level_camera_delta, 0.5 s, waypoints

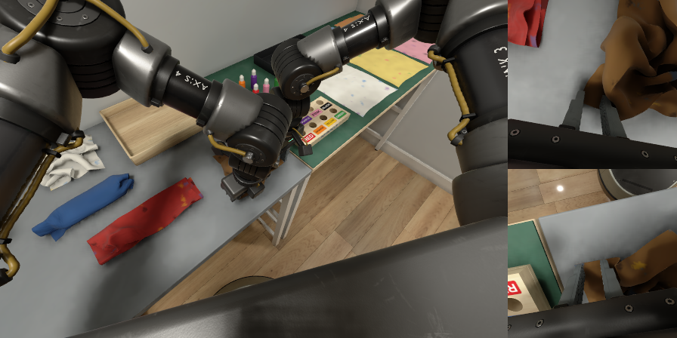R 76 502 383, 0 100 1, -74 1 -68, 25. L -30 499 276, -14 97 18, 78 0 63, 25. Base. Head -14 55. Camera 515, 0 82 57, 100 0 0

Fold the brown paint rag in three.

R500502500500500500500 L501503502500499500497 B500500500
